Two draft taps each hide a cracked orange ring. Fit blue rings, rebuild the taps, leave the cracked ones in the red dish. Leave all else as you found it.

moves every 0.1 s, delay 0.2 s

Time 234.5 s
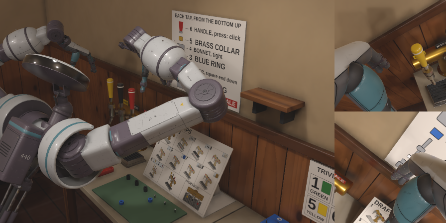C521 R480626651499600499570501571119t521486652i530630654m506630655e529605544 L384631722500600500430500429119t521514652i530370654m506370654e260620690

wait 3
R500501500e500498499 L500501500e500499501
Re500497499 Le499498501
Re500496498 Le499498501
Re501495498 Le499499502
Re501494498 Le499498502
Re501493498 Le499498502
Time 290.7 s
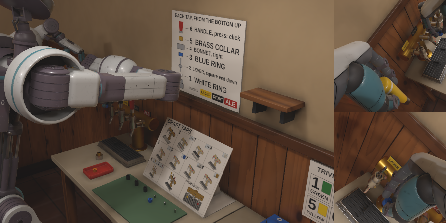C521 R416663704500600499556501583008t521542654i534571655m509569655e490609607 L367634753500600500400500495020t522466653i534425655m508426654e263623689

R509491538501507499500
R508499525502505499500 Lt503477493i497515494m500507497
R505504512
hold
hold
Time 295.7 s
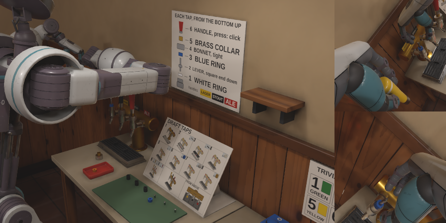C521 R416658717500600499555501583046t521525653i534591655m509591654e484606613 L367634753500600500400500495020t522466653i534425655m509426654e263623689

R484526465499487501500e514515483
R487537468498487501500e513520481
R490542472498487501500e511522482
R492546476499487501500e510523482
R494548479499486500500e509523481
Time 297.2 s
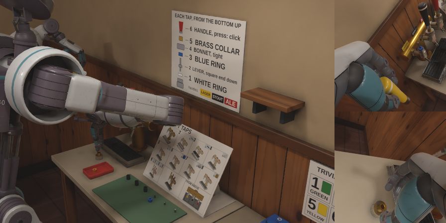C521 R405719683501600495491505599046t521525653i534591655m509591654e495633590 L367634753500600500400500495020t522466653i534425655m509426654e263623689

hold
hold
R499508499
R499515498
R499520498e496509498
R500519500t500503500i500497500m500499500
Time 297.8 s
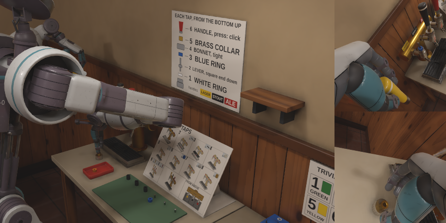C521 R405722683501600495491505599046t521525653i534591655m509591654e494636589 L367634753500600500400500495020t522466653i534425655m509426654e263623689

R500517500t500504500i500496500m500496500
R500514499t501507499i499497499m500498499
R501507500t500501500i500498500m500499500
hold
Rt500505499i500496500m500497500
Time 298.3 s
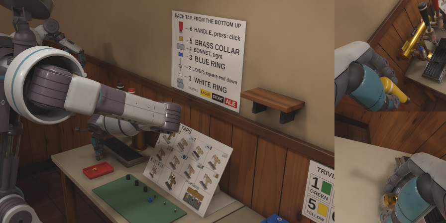C521 R405731682501600495491505599038t522530653i534587654m509588654e493640588 L367634753500600500400500495020t522466653i534425655m509426654e263623689

Rt500500501i500499500m500500501
Rt500503500i500496500m500497500
Rt500502500i500499500m500496500
Rt500505500i500499500m500495500
Rt499500500i500501500m500495500
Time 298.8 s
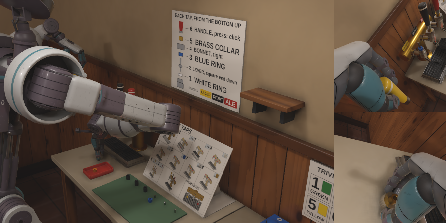C521 R405731682501600495491505599035t522531653i534585655m509587654e493640588 L367634753500600500400500495020t522466653i534425655m509426654e263623689

Rt500505499i499496499m500498499
Rt501516496i499490498m500493497
Rt502518495m500493497
hold
hold
R500491500
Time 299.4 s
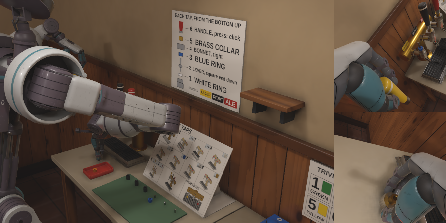C521 R405731682501600495491505599029t522534653i534583655m509584654e493640588 L367634753500600500400500495020t522466653i534425655m509426654e263623689

R500482500500499500500
R500473502500496500500m499492497e508479505
R500467502500493500500e510471508
R500458506500489500500t501517495i498490497e511461510
R499452510499485500500t501518495m500491497e511453513
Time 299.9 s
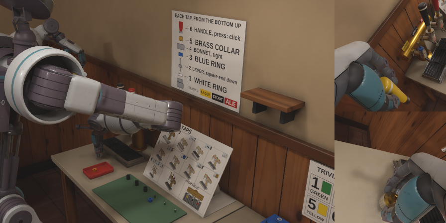C521 R406723683501600495487505599029t522534653i534583655m509584654e496632589 L367634753500600500400500495020t522466653i534425655m509426654e263623689

R500448514499483500500e508447515
R500450516499482501500t501519495i499490497e506447515
R501449519499482501500e503447515
R503450520499482500500e499450514
R505450522500482500500e497455511
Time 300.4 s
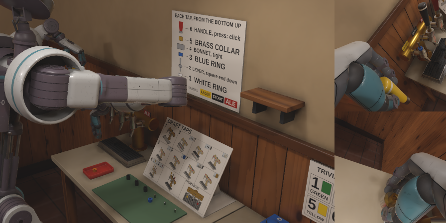C521 R406697689502600496459505591028t522534653i534583654m509583654e499606597 L367634753500600500400500495020t522466653i534425655m509426654e263623689

R507451524500482501500
R509455526499482501500
R512458530499482500500
R516462534500482500500
R519467536500482501500t502518495m500492497
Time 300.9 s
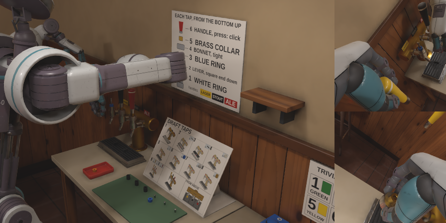C521 R409672701504600496432506573028t522534653i534582654m509583654e497590602 L367634753500600500400500495020t522466653i534425655m509426654e263623689

R520475536500483500500
R518482534500485500500e478506522
R513492524500490500500
R507499513500494499500
R503503504
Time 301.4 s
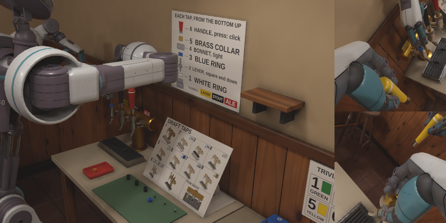C521 R418658720504600497413504549028t522534653i534582654m509583654e488594611 L367634753500600500400500495020t522466653i534425655m509426654e263623689

hold
hold
hold
hold
hold
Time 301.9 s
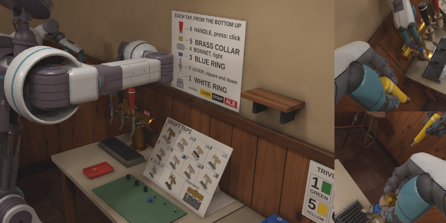C521 R419659722505600498411505546028t522534653i534582654m509583654e486595612 L367634753500600500400500495020t522466653i534425655m509426654e263623689

R500501500
R501502500
R501504500
R500504500
R500505500
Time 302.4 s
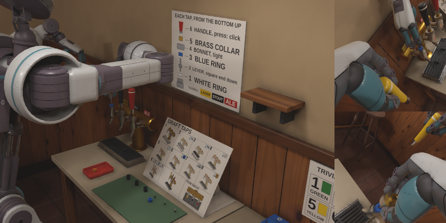C521 R419660722505600498411505546028t522534653i534582654m509583654e486595612 L367634753500600500400500495020t522466653i534425655m509426654e263623689

R500505500
R500505500
R500505500
R500505500
R499505500
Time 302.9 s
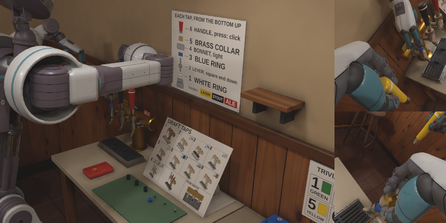C521 R420663722505600498411505546028t522534653i534582654m509583654e486597612 L367634753500600500400500495020t522466653i534425655m509426654e263623689

R499505500
R500505500
R500505500
R500505499
R500505499
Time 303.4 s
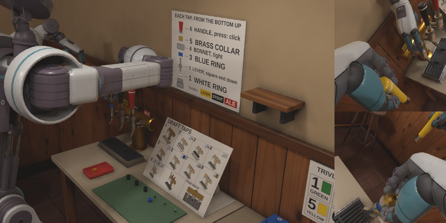C521 R419665722505600498411505546028t522534653i534582654m509583654e486599612 L367634753500600500400500495020t522466653i534425655m509426654e263623689

R500505500
R500505500
R500505500
R500505500e500500501
R500505500e500500501
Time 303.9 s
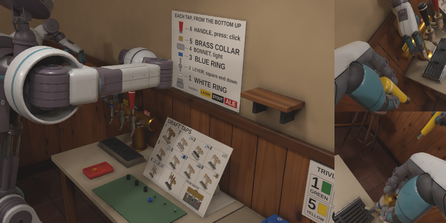C521 R419669722505600498411505546028t522534653i534582654m509583654e485601612 L367634753500600500400500495020t522466653i534425655m509426654e263623689

R500504500e500501500
R500504500e499502500
R500505500e499503500
R500506500e499504500
R500506500e500503500
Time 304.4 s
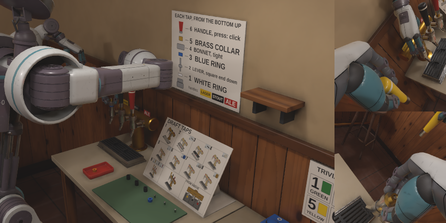C521 R419671722505600498411505546028t522534653i534582654m509583654e485602612 L367634753500600500400500495020t522466653i534425655m509426654e263623689

R500505500
R500505500
R500505500
R500504500
R500500500
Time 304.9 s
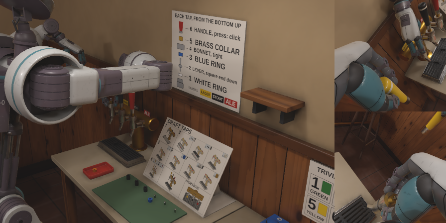C521 R419674722505600498411505546028t522534653i534582654m509583654e485603612 L367634753500600500400500495020t522466653i534425655m509426654e263623689

hold
hold
hold
hold
hold
R500500501500505500500
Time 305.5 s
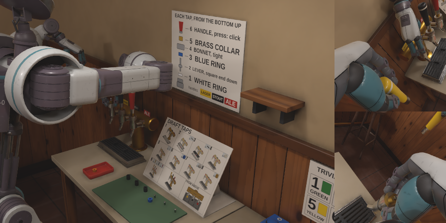C521 R419674722505600498411505546028t522534653i534582654m509583654e485603612 L367634753500600500400500495020t522466653i534425655m509426654e263623689

R500501501500511500500
R500501501500521500500t501520495
R500501501500529500500e512476492
R500500501500532500500
R500501501501532500500
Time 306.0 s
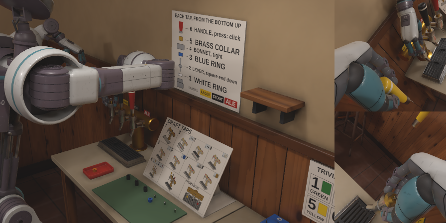C521 R419674722504600496428506569028t522534653i534582654m509583653e489598610 L367634753500600500400500495020t522466653i534425655m509426654e263623689

R500501501501531500500e504486496
R500501501501531500500t502519495e503509496
R500501501500534500500e502531496
R500501501500537500500e497545498
R500501501501541500500e488556501
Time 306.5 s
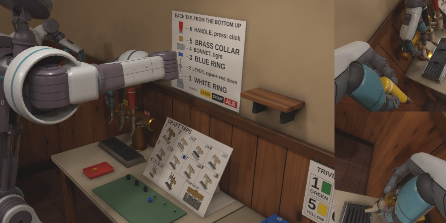C521 R419674722501600494479506598028t521534653i534582654m509583653e491596608 L367634753500600500400500495020t522466653i534425655m509426654e263623689

R500501501500547499500e478549509
R501501501500550499500
R500501501500544499500
R500500501500531498500t501511497i499495499m500496499
R501499501499515498500t501502500i500499500m500499500
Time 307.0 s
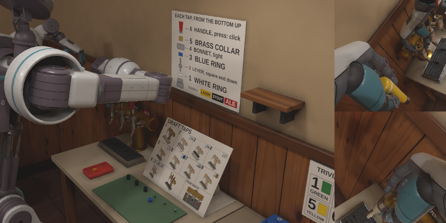C521 R419674722495600496556506583028t521534653i534582654m509583653e481616612 L367634753500600500400500495020t522466653i534425655m509426654e263623689

R501498500499498499500t501500500i500501500m500501500e500493502
R500498500499479499500t501500500i500501500e514491492
R500498500499466499500i500502500m500501500
R501500499500459500500t500500499i500502500m500501500e524494480
R501499499500457501500t499499500i500502500m500502500
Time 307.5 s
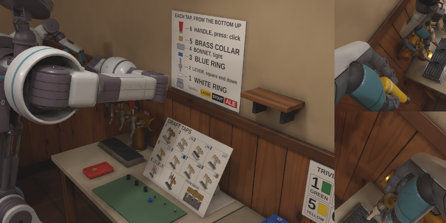C521 R419673722498600495545505589032t523531653i534583654m509584654e483615612 L367634753500600500400500495020t522466653i534425655m509426654e263623689

R501499499500457501500i500501500
R501501500500458501500t499500500m500501500e513492489
R501500501500461501500t500499500e509488495
R501498501500463501500
R500500499499464501500
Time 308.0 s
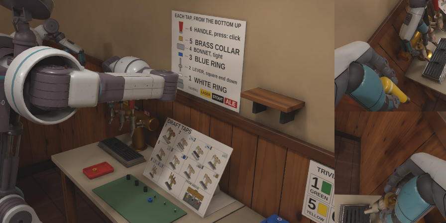C521 R419673722503600495471505596035t522530653i534585654m509586654e490609606 L368634753500600500400500495020t522466653i534425655m509426654e263623689

R500500500499465501500i500501500
R500500500499465501500
R500500500499465501500
R500499500500470501500
R499500500500483501500
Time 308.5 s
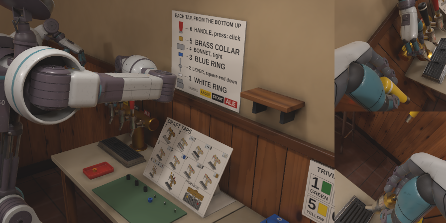C521 R420673722505600497419506559037t522529653i534586654m509586654e486614609 L367634753500600500400500495020t522466653i534425655m509426654e263623689

Ri500501500
Rm500501500
Rm500501501
R496501500499500499500
R485505499496500494500e490488512
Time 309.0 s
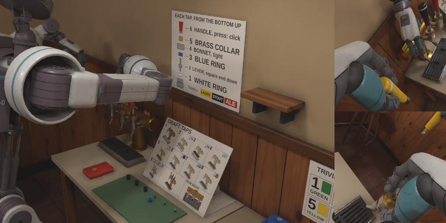C521 R419673722505600498411505546037t522529653i534587654m509587654e483615611 L367634753500600500400500495020t522466653i534425655m509426654e263623689

R475507499495500491500e483483518
R472504499497500493500t500502500e485489515
R475502502t500508500e488498511
R482501511t498513499e485501513
R492499520t496514498e481499514
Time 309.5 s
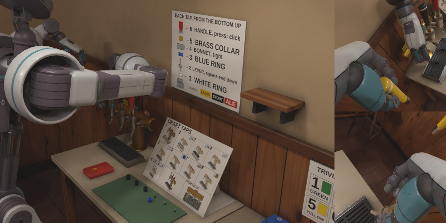C521 R410675721514599492413516546047t525520654i534587654m509587655e477611617 L367634753500600500400500495020t522466653i534425655m509426654e263623689

R502500523t492512498e482499513
R512501521t489506498e487499510
R519501515500499500500t489499500e494499505
R523499506t492494501
R521498494t495491501
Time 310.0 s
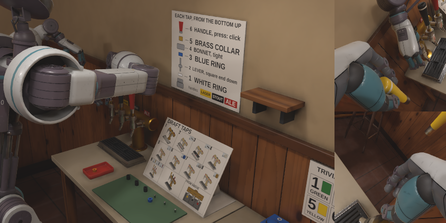C521 R410675730514599492413516546026t521540651i534587654m509587655e470610622 L367634753500600500400500495020t522466653i534425655m509426654e262623689

R516499486t499489502
R506500482t503488502
R497501484t507490502
R494501489t510495501
Rt512500501
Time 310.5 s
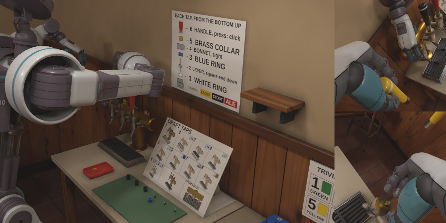C521 R417675725514599493412516546042t511525653i534587654m509587655e476611618 L368634753500600500400500495020t522466653i534425655m509426654e263623689

Rt511505500
R497500500t510509500
Rt508512499
R494501496t506514499
R489502491t504516499 Lt502476493i497515495
